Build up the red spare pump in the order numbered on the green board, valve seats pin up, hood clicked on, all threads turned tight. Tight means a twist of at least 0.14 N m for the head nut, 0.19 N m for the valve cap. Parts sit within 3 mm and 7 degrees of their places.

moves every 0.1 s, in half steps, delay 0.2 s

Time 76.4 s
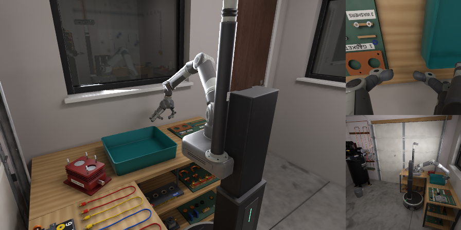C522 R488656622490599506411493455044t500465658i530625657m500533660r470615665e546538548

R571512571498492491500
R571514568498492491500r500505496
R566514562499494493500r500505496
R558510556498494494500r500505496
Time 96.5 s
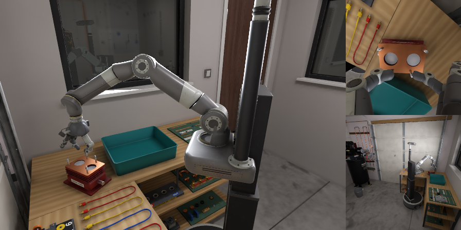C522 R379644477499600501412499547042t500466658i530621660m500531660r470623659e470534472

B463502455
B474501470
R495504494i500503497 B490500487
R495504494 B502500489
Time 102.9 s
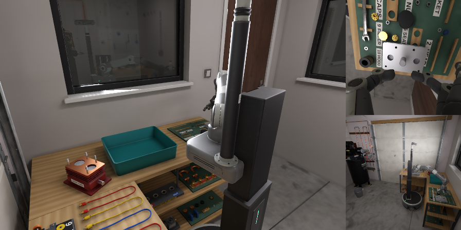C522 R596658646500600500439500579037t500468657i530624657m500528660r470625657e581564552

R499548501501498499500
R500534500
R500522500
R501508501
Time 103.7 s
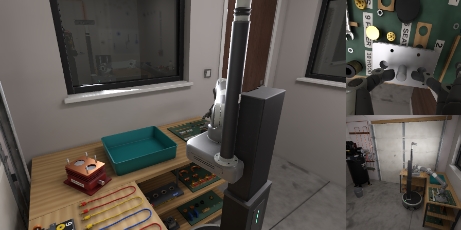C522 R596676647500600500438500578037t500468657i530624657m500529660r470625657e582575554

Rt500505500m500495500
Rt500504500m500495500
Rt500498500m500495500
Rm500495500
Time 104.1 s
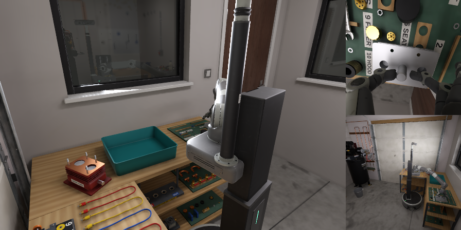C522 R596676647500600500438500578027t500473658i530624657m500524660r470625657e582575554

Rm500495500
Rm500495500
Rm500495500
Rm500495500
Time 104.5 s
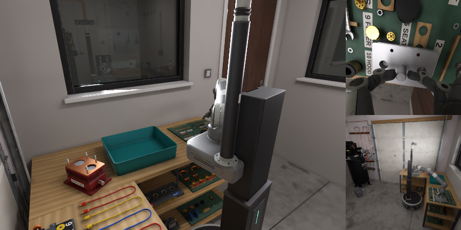C522 R596676647500600500438500578024t500471658i530624657m500518660r470625657e582575554

Rt500506498i500500501m500494497r500499501
Rt500516494i500497503m500481488r500495504
Rt500524488i500493506m500470477r500493506
Rt500525486i500491508m500467474r500493506
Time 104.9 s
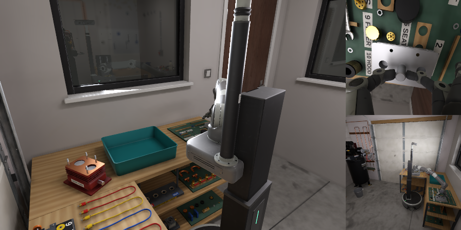C522 R595676647500600500438500578020t500472658i530625656m500515660r470624657e581575554

Rt500525486i500492506m500465473r500492506
Ri500494504r500492506
Ri500495503r500492506
Rr500492505
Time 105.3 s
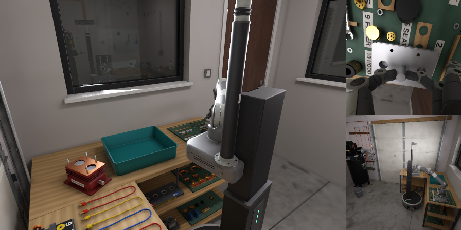C522 R596676647500600500438499578017t500474658i530612668m500515660r470615665e582575554

Ri500502498r500492505
R497498500
R497492500i500505497r500493504
R497484500
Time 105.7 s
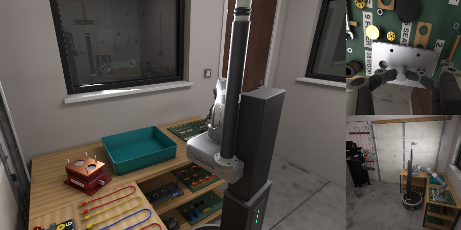C522 R596676647499600501438499578017t500474658i530603674m500515660r470606671e582574554

R497472500
R499460499m500464471r500497501
R500446500
R500442500m500463469r500498501
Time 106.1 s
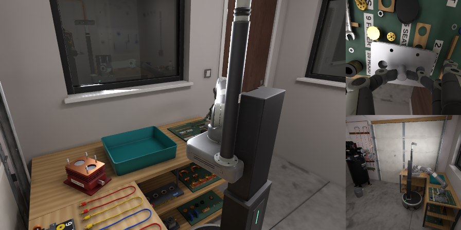C522 R595674647499600500438500578016t500476658i530607671m500515662r470600674e582573554

R500440500r500497501
R500450497
R500466497
hold
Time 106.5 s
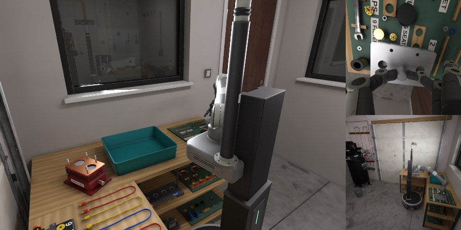C522 R595664647500600500438500578016t500476658i530608670m500515662r470596676e581568553

hold
hold
hold
hold
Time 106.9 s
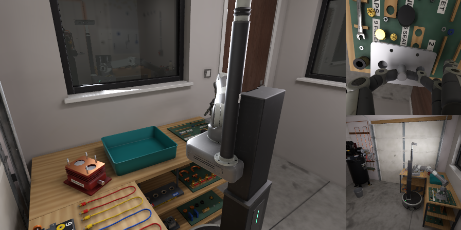C522 R596663647500600500438500578016t500476658i530608670m500515662r470595676e581566553

hold
R500486497
Re507496499
hold
hold
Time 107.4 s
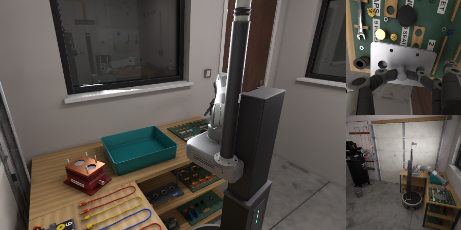C522 R596662647500600500438500578016t500476658i530608670m500515662r470595676e581566552

hold
B501500504
B503500515
B506500531
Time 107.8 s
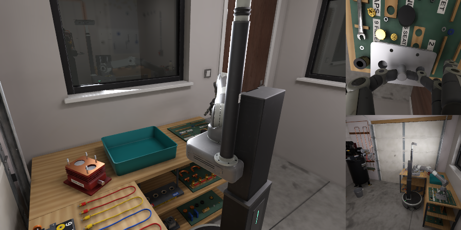C522 R596662647500600500438500578016t500476658i530608670m500515662r470595676e582566552

R490488498 B508500545
B510501556
R495488497 B512501564
R496488498 B513501566
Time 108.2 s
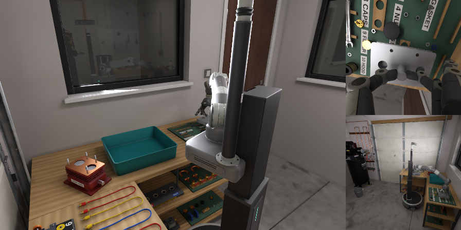C522 R572663650500600500429500571016t500476658i530608670m500515662r470595676e572566554

B512501565
B511501560
B509501551
B507500538
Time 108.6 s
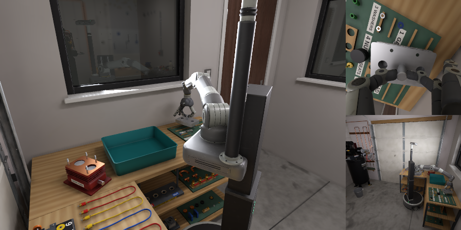C522 R521663649500600500415500553016t500476658i530608670m500515662r470595676e540566556

R506488498 B504500524
hold
R508486501
hold
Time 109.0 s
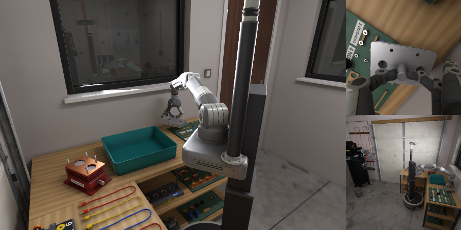C522 R503663646500600500411500546016t500476658i530608670m500515662r470595676e530566554

hold
hold
R499488496
hold
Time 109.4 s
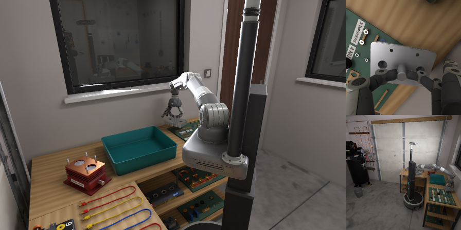C522 R505662646500600500411500546016t500476658i530608670m500515662r470595676e531566554

hold
R498486494500502500500
R482472471500512500500
R464456447500524500500
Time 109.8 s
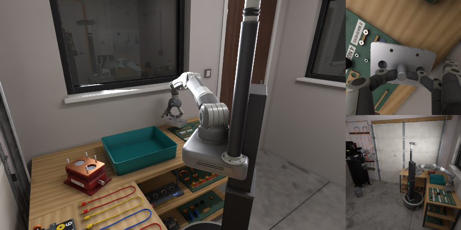C522 R505662646500600500412500547016t500476658i530608670m500515662r470595676e531565554

R450442429501532499500t500523485m500464470r500499500
R444440422499536499500
R447442422499538499500
R448446423500536500500
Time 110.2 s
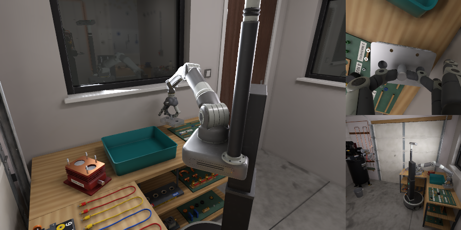C522 R496655634500600501422500563016t500476658i530608670m500515662r470594676e528551549

R447450422500536500500
R445456423499536499500
R445466423497536500500
R445472423497536500500
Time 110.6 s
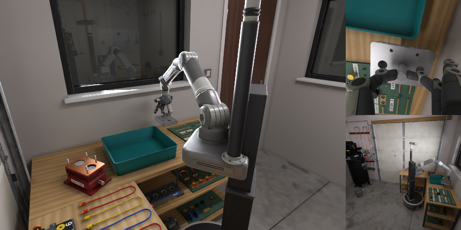C522 R484646617500600501443499582016t500476658i530608670m500515662r470594676e522534537

R448474423499536499500
R445474423500536500500
R445474423500538500500
R446474425499536499500
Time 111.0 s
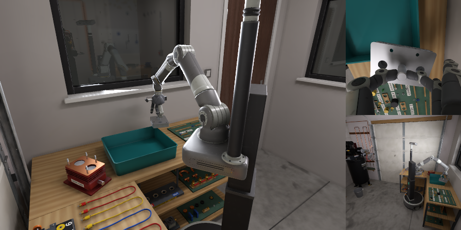C522 R472642600500600501469500595016t500476658i530608670m500515662r470594676e516525527

R446476425497536500500e480478459
R445476423499536501500e483478459
R448474423500536500500
R448474423499536499500
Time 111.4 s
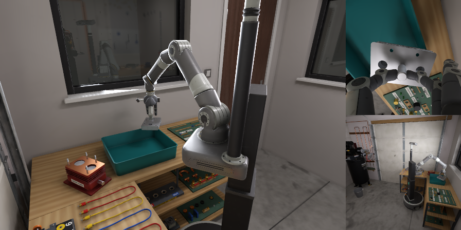C522 R459639583500600500498500600016t500476658i530608670m500515662r470594676e510519516

R445476423497536500500
R445476423500536500500
R446474425500536500500
R447474422499536501500
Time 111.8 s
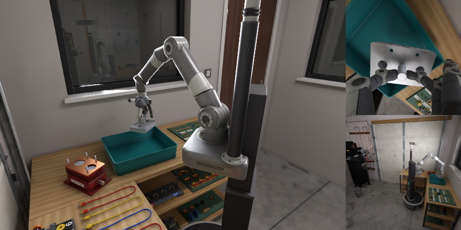C522 R447636566500600500526500597016t500476658i530608670m500515662r470594676e505515506

R446476425499536501500
R446476425499536499500
R446476425499538499500
R445476423500536500500
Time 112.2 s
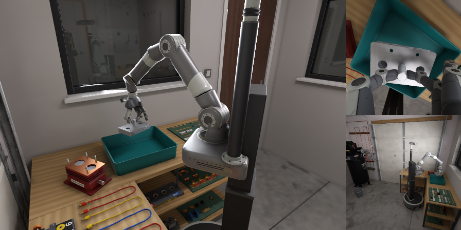C522 R435633549500600500552500585016t500476658i530608670m500515662r470594676e500512495

R448476423500536500500
R446474425499536501500
R446474425499536501500
R446476425500536500500
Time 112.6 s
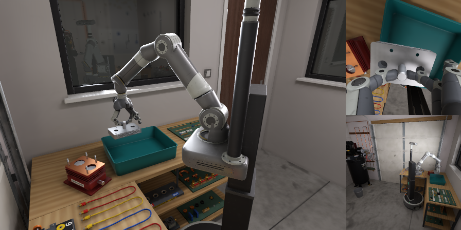C522 R423630532501600500574499567016t500476658i530608670m500515662r470594676e495512486

R446476425500536500500
R446476425499536501500e482506468
R446474425500536503500e482508468
R448476426501536501500e479510465
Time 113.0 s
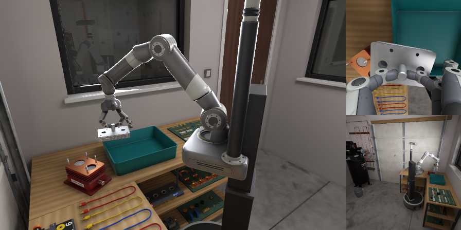C522 R410627515501600500590499543016t500476658i530608670m500515662r470594676e490513477

R448476423500536500500e477514465
R448474423499536501500e475516463
R446476425499536501500e475518463
R448474426501536501500e474522464
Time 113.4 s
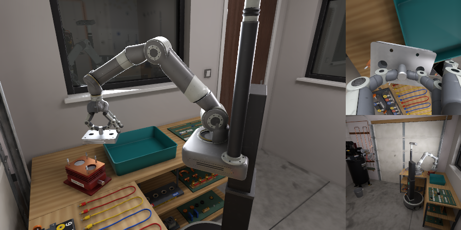C522 R398624497501600500599499516016t500476658i530608670m500515662r470594676e485516469

R448476426501536501500e474524464
R448476426500536503500e474526464
R449474428500536503500e472530466
R454476434499532501500e473532470
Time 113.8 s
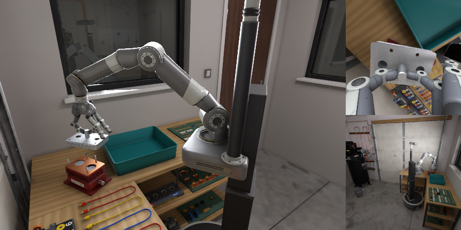C522 R386621481501600500599499487016t500476658i530608670m500515662r470594676e479522461

R464478447499524501500e477528477
R474482462500518503500e484518485
R488484484501510501500e493508493
Re501500499
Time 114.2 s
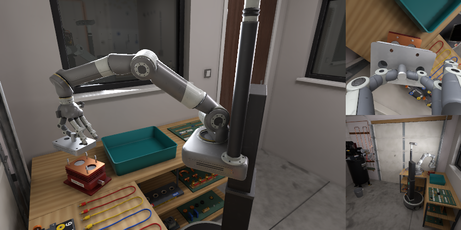C522 R376618467501600499594499465016t500476658i530608670m500515662r470594676e472530454

hold
hold
hold
hold
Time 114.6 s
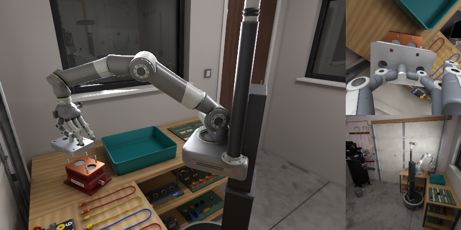C522 R375618466501600500593499463016t500476658i530608670m500515662r470594676e471531453

R508510512
R516530524500498500500
R521544532500498497500
R521544535500498497500
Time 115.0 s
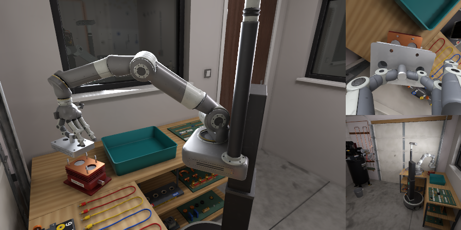C522 R376621467501600500593499463016t500476658i530608670m500515662r470594676e471531453

R518544529499496499500
R516540524
R509532513
R504520504501500499500
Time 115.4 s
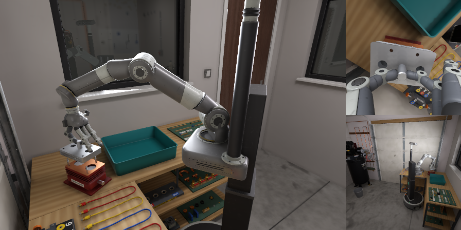C522 R380634474503600499594497465016t500476658i530608670m500515662r470594676e470533456

R503506500
hold
hold
hold
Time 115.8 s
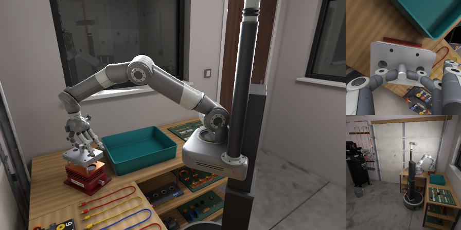C522 R380640475504600500594496465016t500476658i530608670m500515662r470594676e468535456

hold
hold
hold
R503488503
hold
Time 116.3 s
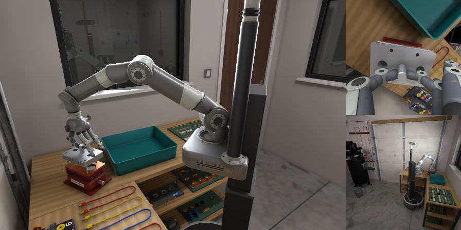C522 R380639475504600500594496465016t500476658i530608670m500515662r470594676e468535456

hold
hold
R501490499
R501494499
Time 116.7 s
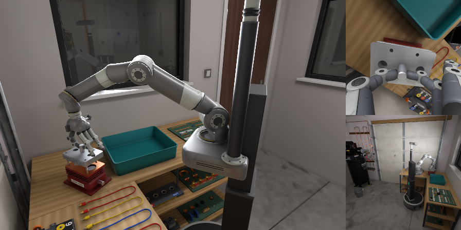C522 R380639476504600500594496465016t500476658i530608670m500515662r470594676e468535456

R501498499501500501500
R501500499
R501500499
R503498500
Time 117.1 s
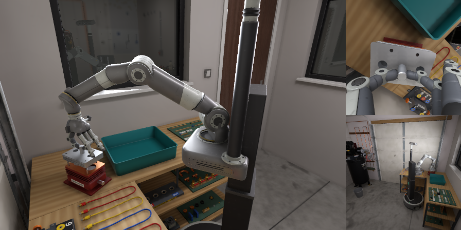C522 R380641475504600500594497465016t500476658i530608670m500515662r470594676e468536456

R503494500
hold
hold
R503500500
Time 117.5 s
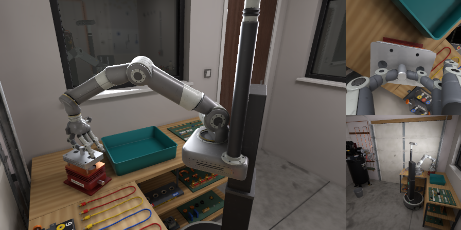C522 R380643475504600500594496465016t500476658i530608670m500515662r470594676e468536456

R503512500
R503518500e492512488
R500516500
R501510499
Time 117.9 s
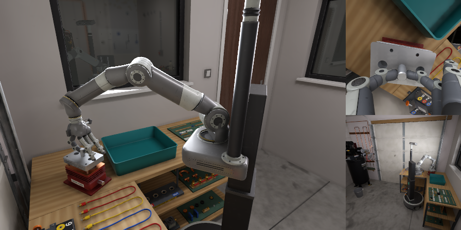C522 R381646475504600500594496465016t500476658i530608670m500515662r470594676e467537456

R501506501
R501502501
R500500500
hold
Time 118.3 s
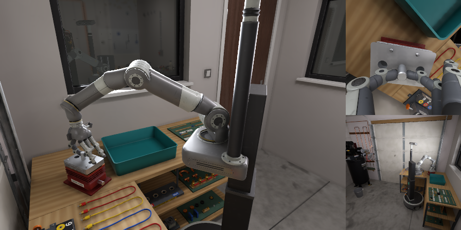C522 R380651475504600500594496465016t500476658i530608670m500515662r470594676e465540454

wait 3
R503500500t500518490m500471479
Rt500506497m500489494
Rt500499500m500500501
Rt500498500m500501500
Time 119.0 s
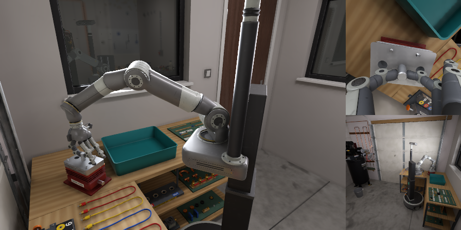C522 R380652475503600500594497465016t500476658i530608670m500516661r470594676e465541454

Rt500497500m500502500
Rt500496499m500503499
Rt500491501i500508494m500513498r500514493
Rt500492499i500507495m500511498r500520489
Rt500498500i500512490m500507499
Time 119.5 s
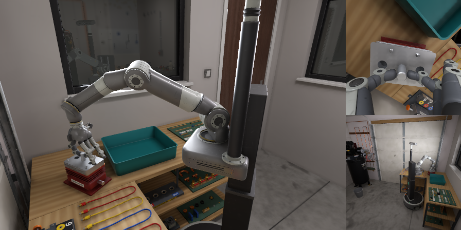C522 R380652475503600500594497465025t500471658i530608670m500519662r470594676e465541454

Rt500503499r500517488
Ri500509493
Rt500503500i500508493r500509493
R501494501i500508493m500499500r500505496
